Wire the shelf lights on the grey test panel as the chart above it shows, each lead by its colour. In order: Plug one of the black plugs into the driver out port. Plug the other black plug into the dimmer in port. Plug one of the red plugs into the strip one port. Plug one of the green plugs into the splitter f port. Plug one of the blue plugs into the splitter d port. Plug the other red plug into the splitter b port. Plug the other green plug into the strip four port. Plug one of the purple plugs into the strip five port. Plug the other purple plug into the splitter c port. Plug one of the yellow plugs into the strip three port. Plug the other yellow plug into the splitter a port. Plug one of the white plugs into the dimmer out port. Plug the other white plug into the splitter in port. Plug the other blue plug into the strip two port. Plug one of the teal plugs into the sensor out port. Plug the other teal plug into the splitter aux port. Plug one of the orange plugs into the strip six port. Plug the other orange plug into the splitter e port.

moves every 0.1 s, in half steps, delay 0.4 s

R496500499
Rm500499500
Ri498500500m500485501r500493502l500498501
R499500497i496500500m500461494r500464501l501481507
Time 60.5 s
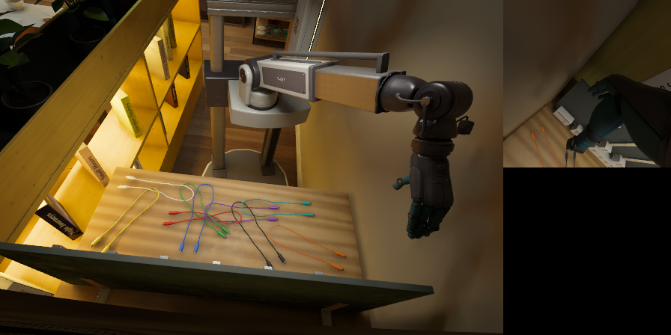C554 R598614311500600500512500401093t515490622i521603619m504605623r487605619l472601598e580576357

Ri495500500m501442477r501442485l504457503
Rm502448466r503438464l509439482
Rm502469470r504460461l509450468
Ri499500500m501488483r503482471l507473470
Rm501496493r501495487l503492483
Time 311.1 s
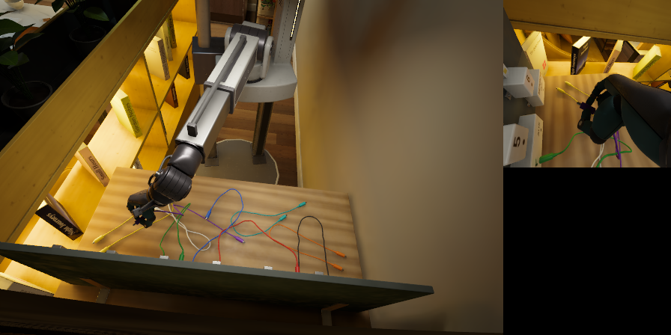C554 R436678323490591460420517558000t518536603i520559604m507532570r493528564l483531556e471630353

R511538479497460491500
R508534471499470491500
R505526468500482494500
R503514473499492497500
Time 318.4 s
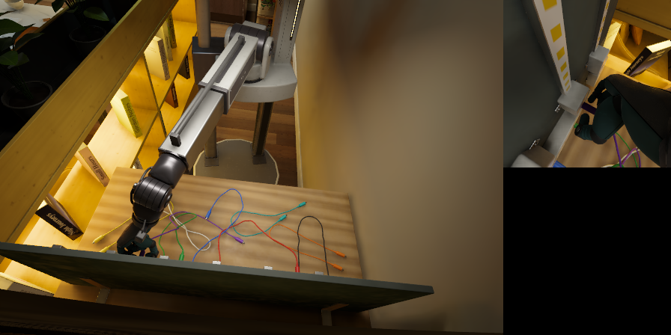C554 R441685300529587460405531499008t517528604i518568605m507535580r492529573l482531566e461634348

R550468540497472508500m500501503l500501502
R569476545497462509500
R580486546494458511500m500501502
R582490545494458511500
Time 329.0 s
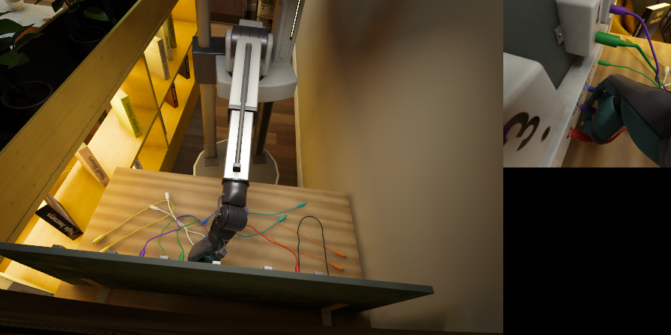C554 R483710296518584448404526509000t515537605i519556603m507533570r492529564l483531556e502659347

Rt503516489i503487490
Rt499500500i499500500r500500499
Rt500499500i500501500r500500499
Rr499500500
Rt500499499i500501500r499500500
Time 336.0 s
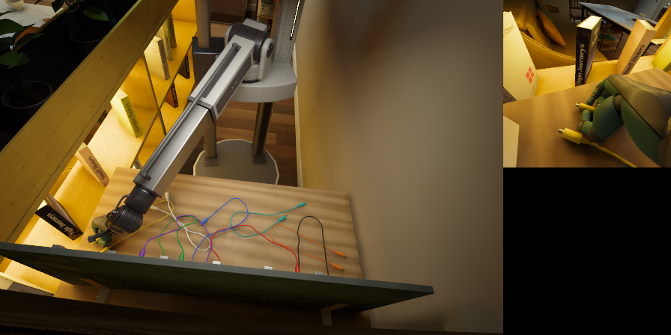C554 R389724324472588461431510572000t517535604i519559604m506536587r491532578l482532570e435673348

R501470498t501516490m500499496r500499496
R503450499m500499496r500499496l501499496
R506432502499498502500m500499496r500499496l501500496
R508416507501496504500t502516489m500499496r500499496
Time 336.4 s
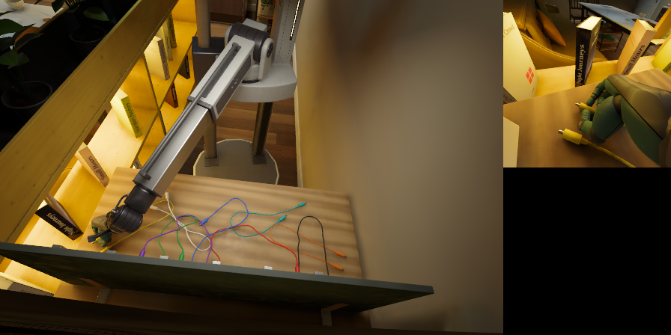C554 R389724325472588461431510572000t518536604i519556603m507534581r492530574l483531565e435673348

R513408513499492508500m500499496r500499496l501500498
R518406517497486514500m500499496r500500496l500500498
R523410518499484516500
R527410520499486515500t502516488m500500497r500500497l500501499
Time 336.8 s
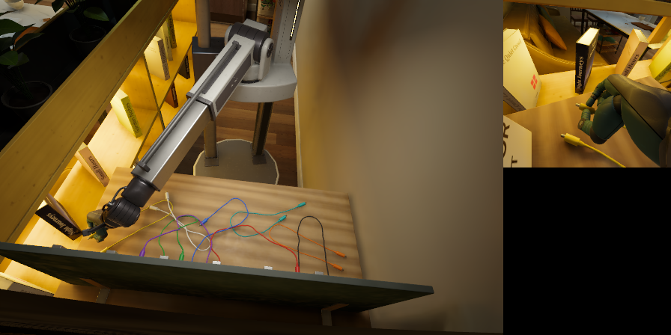C554 R389711325472587461430509571000t517536605i519556603m507532576r492529569l483530560e436664349

R532410517499490510500
R537414517498496506500m500501498r500500497
R539414515499498504500
R539414515497498503500
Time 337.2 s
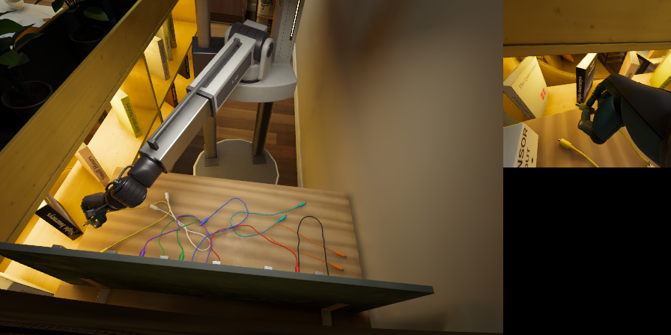C554 R393691329467584457423503564000t517536605i519556603m507531572r492529566l483530557e443649356

R539416517494494504500
R540418520489490509500
R540420520484486511500
R540420520482484511500
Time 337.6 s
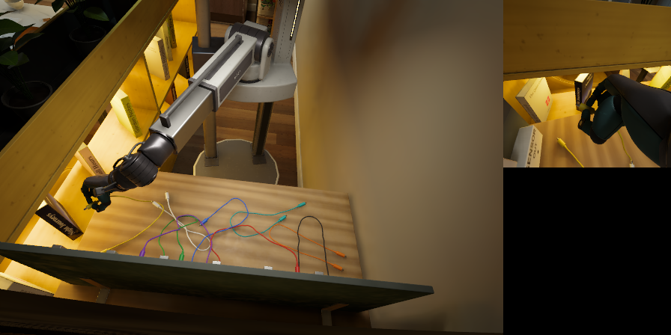C554 R401671333465582455420500561000t518536605i519556603m507532570r492529564l483531557e451634363

R551428517484486509500
R570444513491492508500
R582460507497496503500
R590468503
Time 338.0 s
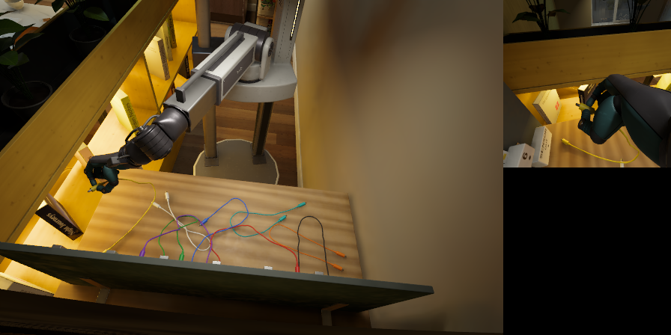C554 R410652337465575444416500554000t518536605i519556603m507532570r492529564l483531557e461621374

R593484500503494499500
R594502498508486496500
R592520495513480494500i503487491
R590536495515474492500
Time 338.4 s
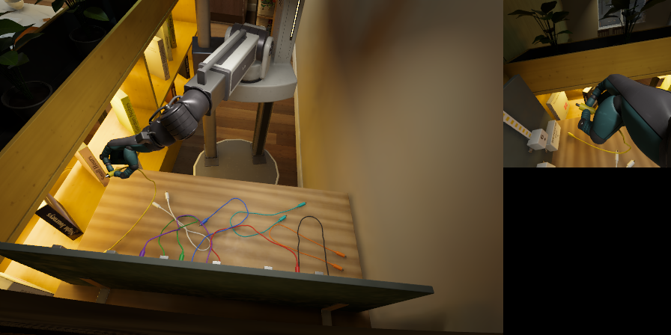C554 R426640340465570438413500549000t518536605i519556603m507532570r492529564l483531557e474612383

R589546492518472491500
R586546489519472494500
R583546479515478494500
R580548470508488496500
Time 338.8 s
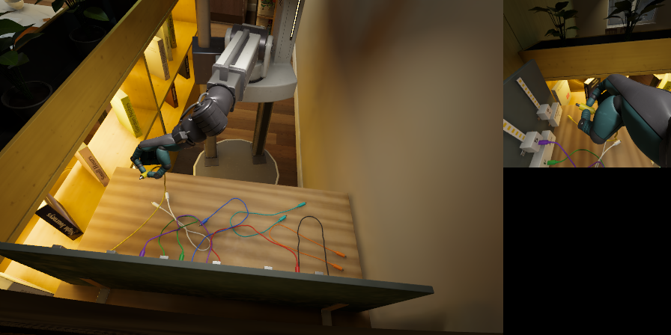C554 R447642340474575439408499538000t518536605i519556603m507532570r492529564l483531557e489611386

R578550463
R576550456501498496500
R569546447503496491500
R559546438504492480500
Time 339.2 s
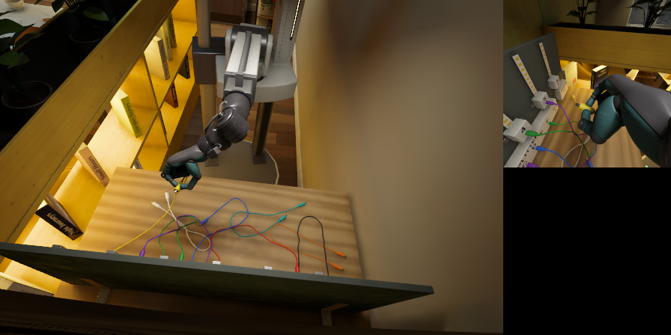C554 R466652337488582444402500522000t518537605i519556603m507532570r492529564l483531557e500615387

R553546431505488472500t502516487i503487492
R546550431506486470500
R539560439508486471500
R533568452506486475500
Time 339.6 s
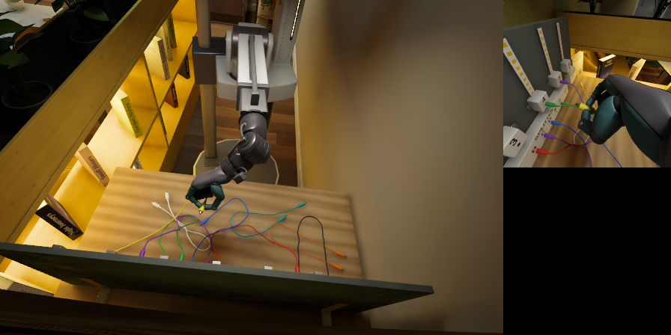C554 R482663326493583445402504519000t518537605i519556603m507532570r492529564l483531557e512623378

R524564460504490480500
R513548460502494488500
R503530465500496494500
R498514474
